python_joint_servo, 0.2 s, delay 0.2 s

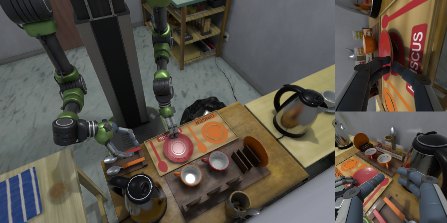R joints 1 -4 118 71 -100 41, 504 -36 199, 60 64 -47, 73 -68 0, 26, tips 0 -22 146, 12 21 146, -12 21 146. L joints -18 -31 123 -6 -72 18, 415 160 41, 87 -2 -49, -49 1 -87, 0, tips 0 8 144, 12 -7 146, -12 -7 146. Torso joints 576. Base. Camera 871 -9 865, -58 18 -80, 33 94 -3
right.servo_j([0.023, -0.071, 2.055, 1.244, -1.741, 0.710])
right.gripper.move(0.026)
right.move_thumb(0.000, -0.022, 0.146)
right.move_index(0.012, 0.021, 0.146)
right.move_middle(-0.012, 0.021, 0.146)
left.servo_j([-0.321, -0.540, 2.149, -0.110, -1.262, 0.314])
left.gripper.move(0.000)
left.move_thumb(0.000, 0.008, 0.144)
left.move_index(0.012, -0.007, 0.146)
left.move_middle(-0.012, -0.007, 0.146)
torso.move(0.576)
base.move(0.000, 0.000, 0.000)

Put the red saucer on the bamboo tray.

right.move_thumb(0.000, -0.022, 0.145)
left.servo_j([-0.266, -0.420, 2.133, -0.030, -1.587, 0.244])
left.move_thumb(0.000, -0.010, 0.135)
left.move_index(0.012, 0.010, 0.138)
left.move_middle(-0.012, 0.010, 0.137)
